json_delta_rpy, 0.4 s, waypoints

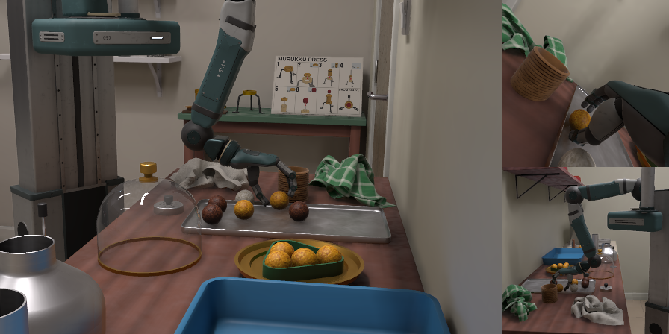R 401 267 38, 34 25 -91, 73 53 42, 50, tips 15 14 125, 21 79 125, 4 80 125. Camera 1352 -769 419, -69 69 -22, 70 71 1

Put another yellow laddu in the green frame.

{"arm": {"position": {"x": 0.1, "y": 0.2, "z": 0.2}, "rotation": {"roll": -0.3, "pitch": 0.2, "yaw": -0.7}, "grip": 0.42, "thumb": {"thumb_x": 0.0, "thumb_y": 5.0, "thumb_z": 0.0}, "index": {"index_x": 0.0, "index_y": -5.0, "index_z": 0.0}, "middle": {"middle_x": 0.0, "middle_y": -5.0, "middle_z": 0.0}}}
